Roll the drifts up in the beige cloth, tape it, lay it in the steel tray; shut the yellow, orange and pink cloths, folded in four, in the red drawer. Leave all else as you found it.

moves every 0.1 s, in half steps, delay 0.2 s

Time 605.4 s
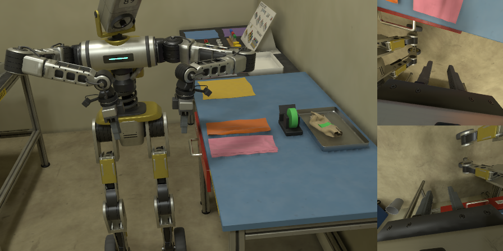C526 R425678603510599501492500600038e350604601 L484678608490599499509500400038e546630651

B472500501
B484500501
hold
B501500504
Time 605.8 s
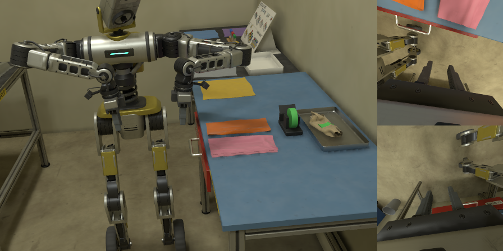C526 R423678619510599501492500600038e349604620 L483678624490599499509500400038e544630671

B502500511
B501500519
B501500526
B502500533
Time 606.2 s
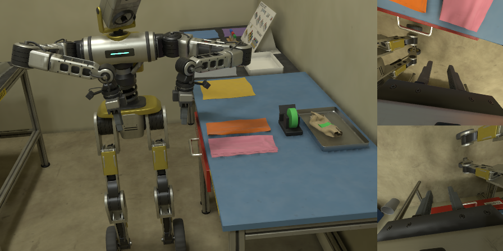C526 R425679618510599501489500599038e350604619 L485679625490599499511500401038e544630672

R502500499 B503500539
B504501545
L501500502 B504501551
B505500556
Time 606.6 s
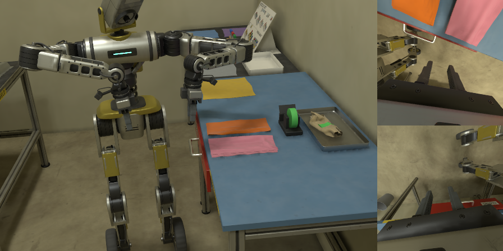C526 R436678618510599502477500597038e362604609 L495678632490599498523500403038e548630687

B505500561
L500500500 B506500566
R502500499500498500500 B506500571
R503500501 B507500574
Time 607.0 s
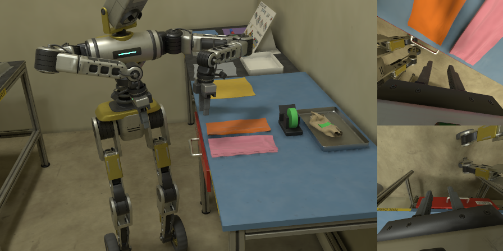C526 R453678621509599504460500592038e381604598 L507678645490599496540500408038e550630709

B507501577
B507501580
L501500502 B507501583
B507500584
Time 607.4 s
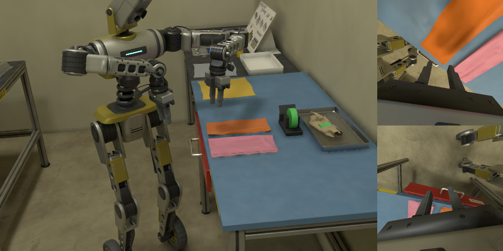C526 R472679628508599506440500580038e408604590 L520679664492599494560500420038e547630736

B507500585
B507501586
B508501586
B508501585
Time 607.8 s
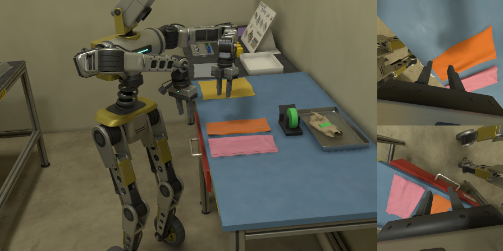C526 R491678641506599508421500562038e439604588 L528678688494599492578500438038e536630764

B507500583
B507500581
B507500579
B507501577
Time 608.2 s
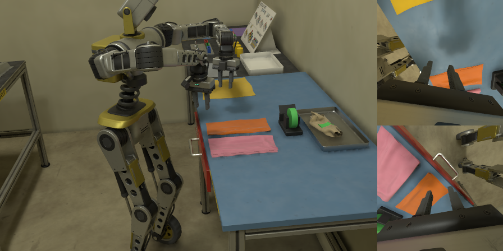C526 R506678658504599509409500540038e469604593 L531678713496599490591500459038e519630788

B506501573
B506501569
B505500564
B505500560
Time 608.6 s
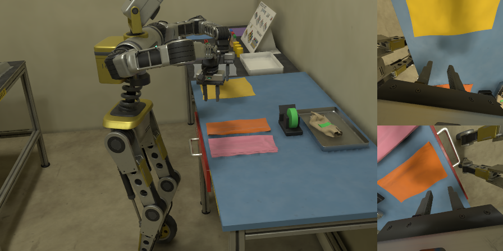C526 R516678676502599510402500519038e493604604 L527678734498599490598500480038e500630806

R499500498 B505500554
B504500549
L502500499 B504500543
B503500537
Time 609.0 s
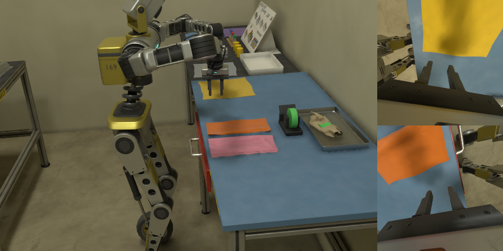C526 R519678688500599510400500504038e506604613 L522678748500599489600500495038e486630814

B503500530
B502500523
L499500498 B501500516
R501500497500502500500 L501500497 B501500509
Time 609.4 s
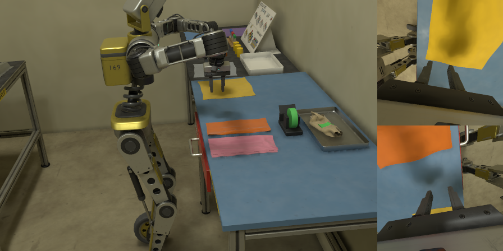C526 R521678698499599510400500493038e518604623 L518678758501599489600500506038e472630820

hold
hold
hold
R498500501
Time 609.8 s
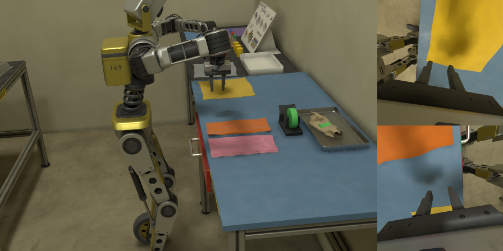C526 R522678699499599510400500493038e520604624 L517678759501599490600500508038e471630820

hold
hold
R506506517 L506506517
R513512538 L512512536
R520516557 L519518555503500501500
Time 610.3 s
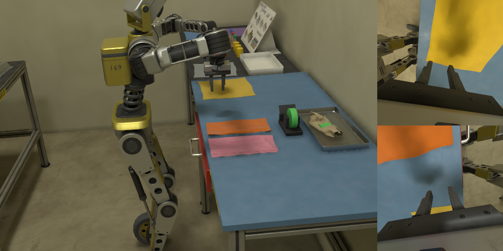C526 R522679699499599510400500493038e520604626 L517679759501599490600500507038e470630821

R522520567 L522520565
R524522570 L523522569
R525522572502498499500e506520570 L522522571504498498500
R525520572e503520572 L524522570
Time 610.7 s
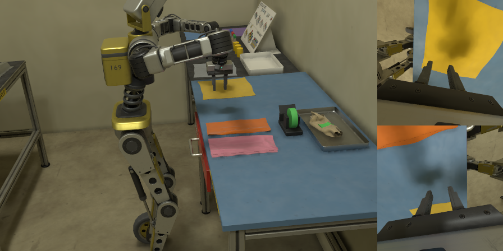C526 R526683712499600510400499493038e523609639 L521682771500600491600500508038e465631823

R524522570e499524573 L523522569504500500500
R525522572 L523522569
R525522572 L522522567
R524524570 L522524567502498499500
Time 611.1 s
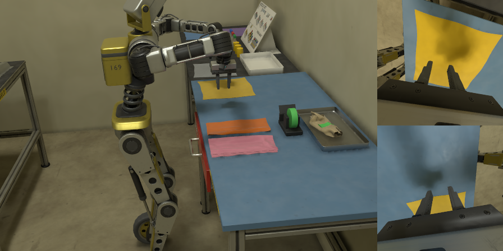C526 R531687727499599510400500492038e522614655 L526687786500600493600500508038e462631824

R522528565500498500500 L521528563504498500500
R518538553 L518538547
R515546537 L514546529504500498500
R512542525501500497500 L509542520
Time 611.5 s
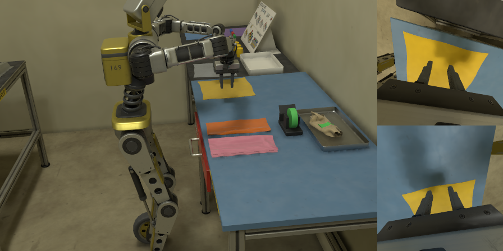C526 R535692740498599510400499491038e520620667 L530692799500600494600500509038e462632824

R508530516 L507530514502500499500
R504516509 L503516507
hold
hold
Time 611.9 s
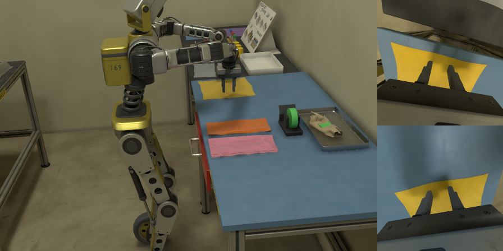C526 R538701747499599510400500491038e516628675 L533701804501600496600500509038e463634823

hold
hold
R500504500 L500504500
R499510498 L500508500
R499514498 L502514499
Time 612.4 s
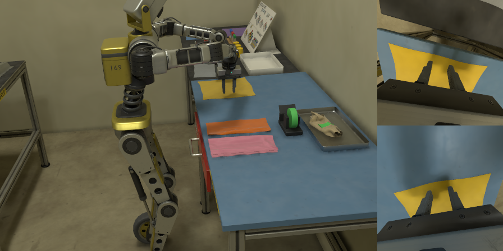C526 R538701747499599510400500491038e516628675 L533701804501600496600500509038e463634823

R499516498e498500501 L503518501
R500518500 L501520502
R502518499 L501518502
R500514500 L501514502
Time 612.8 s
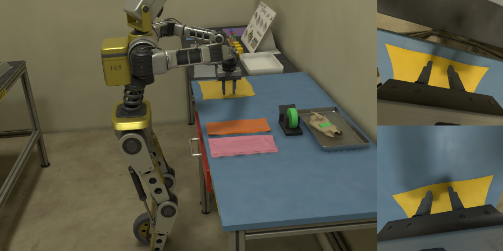C526 R538704747499599510400500491038e516629675 L533704804501600496600500509038e464635822

R500510500 L500510500
hold
R500504500 L500504500
hold
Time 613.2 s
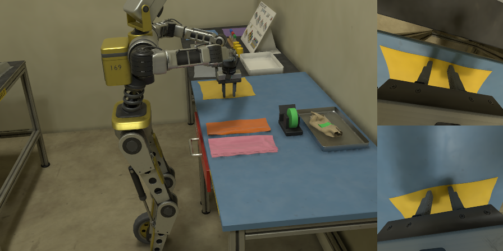C526 R538706747499599510400500491038e516631676 L533707804501600496600499509038e464636822

hold
R500504500500500500493 L500504500500500500494
hold
hold
hold
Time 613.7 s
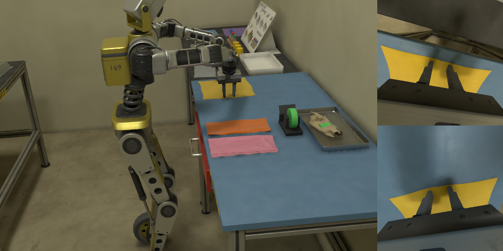C526 R538706747499599510400500491032e516631676 L533707804501600496600499509032e464636822

R500504500500500500496 L500504500500500500495
hold
hold
hold
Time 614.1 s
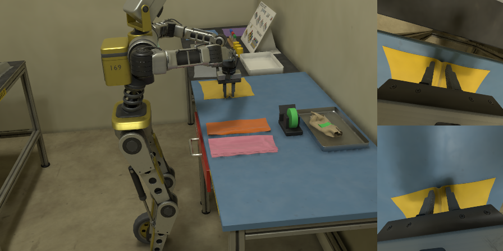C526 R538706747499599511400500491028e516631676 L533707804501600497600499509027e464636822

R500504500500500500494 L500504500500500500495
hold
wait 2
R502504499499500503496 L500504500500500500495
hold
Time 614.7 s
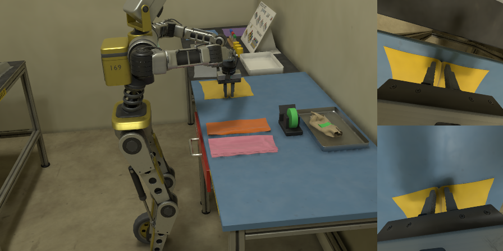C526 R538706747500599511400501491022e516630676 L533707804501600497600499509022e464636822

R500504500500500500500
hold
R500504500500500500494 L500504500498500501495
hold
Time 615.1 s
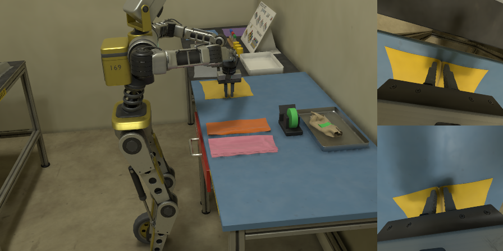C526 R538706747499599511400500491018e516631676 L533707804501600497600499509017e464636822

hold
hold
R499504498500500500497 L500504500501500502496
R499504498500500500497
L500504500500500500500
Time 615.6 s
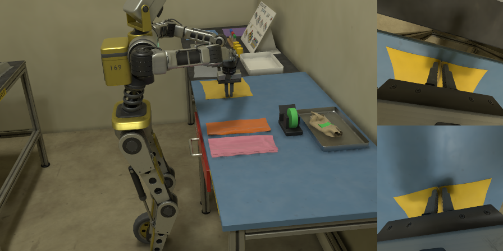C526 R538706747499599511400500491008e516631676 L533707804501600496600500509007e465636822

hold
R502504499498500501497 L500504500500500500497
hold
R500504500500500500504 L498504501500500500504
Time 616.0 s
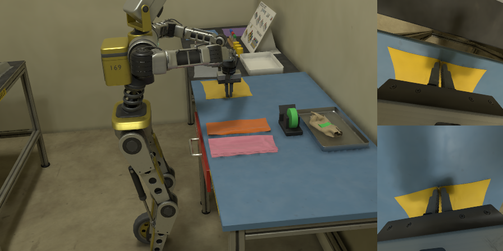C526 R538706747499599511400500491003e516631676 L533707804501600497600500509003e464636822

hold
R502504499500500500495 L500504500500500500495
hold
hold
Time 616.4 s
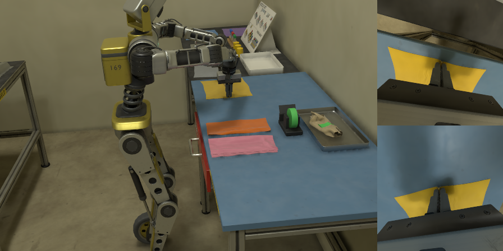C526 R538706747499599511400500491003e516631676 L533707804501600497600499509003e464636822

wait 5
R500490500 L499488498
R500472500503500501500 L499472498
R503454501504500500500 L499454498
R502446499506500499500 L499444498
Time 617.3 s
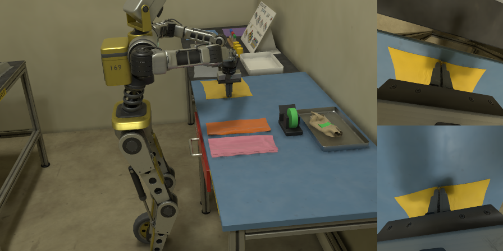C526 R538705747499599511400500491002e516629675 L533705804501600497600499509002e464635822

R501442497505498502500 L497440495498498501500e495478504
R503442492504496503500 L496440491498496501500e495478504
R502442490503494501500 L492442488500494500500
R504442489503494501500e505464478 L492444488501494502500
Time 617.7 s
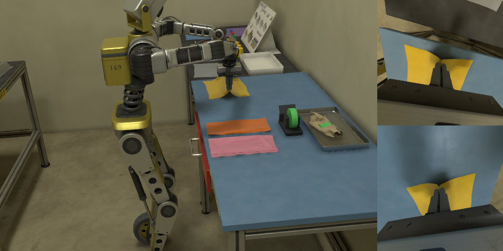C526 R538693746498599515400500490002e519623670 L533693803501600496599500510002e463631823

R506446489503492501500e504466480 L491446485501492502500
R509452487503488501500 L489452481500490500500
R515462480500482500500 L482462471502482499500
R520472477497476499500 L476472463503476501500
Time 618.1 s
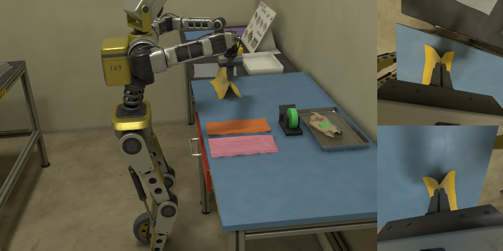C526 R539681744497599517401500485002e520616666 L531681800501600497599500515002e462628824

R524478476497474499500 L473478457504474503500
R525480473497474499500 L473478457504472503500
R523478474497472499500 L473478455504472503500
R524478476497472499500 L473480455503472501500
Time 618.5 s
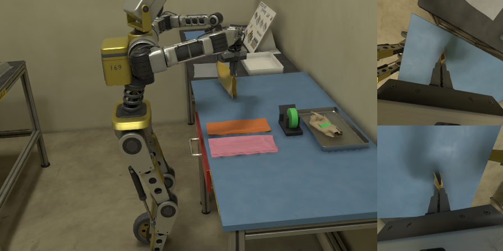C526 R544675739495599515405500468002e520615663 L526675792500600499595500532002e461627824

R523484478498472496500 L473484457503472501500
R520488482498474496500 L475488456502474504500
R517494485499474494500 L478494453502474504500
R515498491500474491500 L480498452501472502500
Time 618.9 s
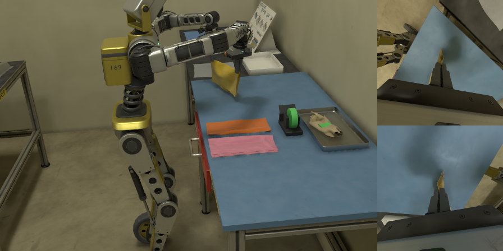C526 R549671734494599512414501449002e521614662 L520671783499600502586499551002e463627823

R514502491500474491500e499490494 L480500452501472502500
R514502491500474491500e501490497 L480500452502474504500
R515500491500474491500e502496495 L480500452502474504500
R515500491500472491500e503504492 L480500452503472501500
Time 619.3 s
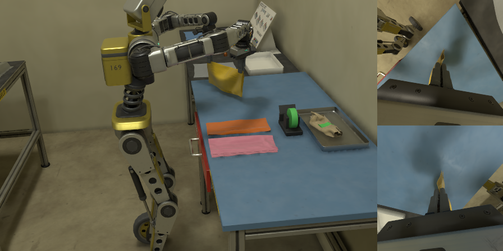C526 R552671732497599511426505433002e521613661 L515671773497600503574500567002e468628822

R515500491500472491500e502504490 L480500452503472501500e528496485
R516500492501474493500e500498491 L480500452502472504500
R516500492501474493500e501502488 L482500451502472504500
R514500493500474491500e502502490 L482502453501474502500
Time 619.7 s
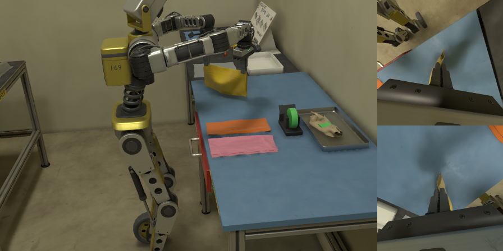C526 R555671730501599511439509421002e521613660 L512670764496600504561499579002e473627819

R513502494502474490500 L482502453501474502500
R513502494502474490500 L482502453501472502500
R510504498505474491500 L488504450501472502500
R509506500507476490500 L494506450499472503500
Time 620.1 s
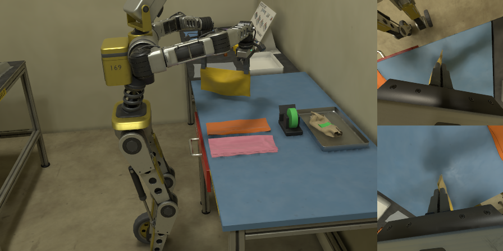C526 R558671728505599512456513411002e522613658 L508671753493600504545500589002e481628815

R508506503507476490500 L497506451498472501500
R506508504507474490500 L497506451500474500500
R506508504507474490500 L497508451500474500500
R507508501507476490500 L497508451501472502500
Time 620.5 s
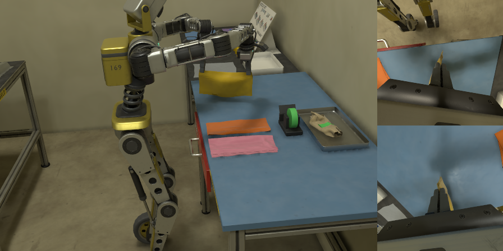C526 R560672729509598518477520405002e523615653 L506672741491600502523500597002e491629807

R505506502507478490500 L497508455499474503500
R506506504507480492500e501502484 L497506460498478501500
R504504503504484494500 L499504470500482500500
R503502501503488496500 L499502478500488500500
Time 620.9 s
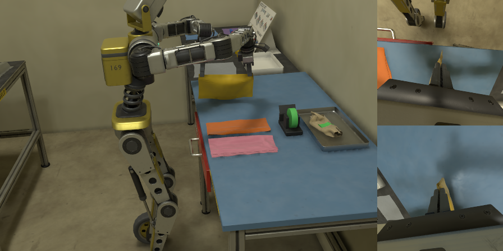C526 R561673729512596524494525403002e523617651 L505673732490599501506499600002e497630801

L499502489
R500502500502498499500
L500500500500498500500
hold
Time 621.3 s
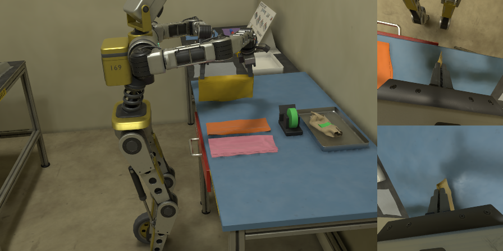C526 R562674729513595528503528404002e524617649 L505674727490599500497500600002e500630798

L500500500500500500500
hold
L499502498
R500504496502498499500 L499506494503498501500
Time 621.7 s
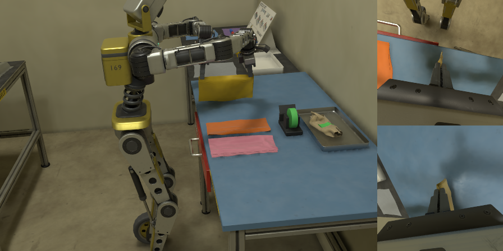C526 R562674729513595528503528404002e524617649 L505674727490599500496500600002e500630798

R500510491504498498500 L500510487504498500500
R503516488506498499500 L502514481506498499500
R502520486508496498500 L501518479509496500500
R501520484508496498500 L501520478509496500500
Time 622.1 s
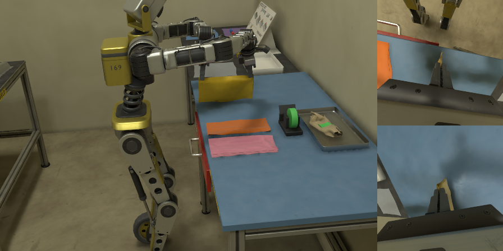C526 R562676728513594530504530405002e524619646 L505676725489599502496498600002e502631794

R500520482508498498500 L500520476507496501500e520498467
R501520479507498501500 L502520477506498499500e517502470
R502520477507500501500 L502520477506500499500e516506468
R502518477 L502520475506500499500
